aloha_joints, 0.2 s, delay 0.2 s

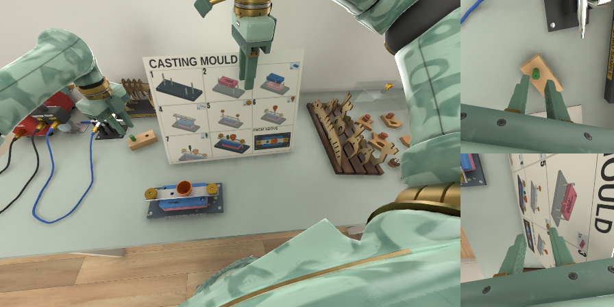R joints 122 45 -83 101 -124 135 111, 504 -224 238, 0 0 -100, 98 -22 0, 36. L joints 101 12 -81 52 121 -116 -56, 662 116 83, 0 0 -100, 71 -70 0, 25. Torso joints 206. Base. Camera 193 -32 430, 53 -26 -81, -43 -90 0
[1.771, 0.205, -1.412, 0.904, 2.112, -2.029, -0.986, 0.22, 2.130, 0.789, -1.457, 1.759, -2.166, 2.357, 1.932, 0.32, 0.206, 0.000, 0.000, 0.000]

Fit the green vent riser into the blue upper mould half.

[1.739, 0.212, -1.408, 0.917, 2.081, -1.996, -1.000, 0.22, 2.130, 0.788, -1.457, 1.758, -2.166, 2.357, 1.932, 0.32, 0.206, 0.000, 0.000, 0.000]
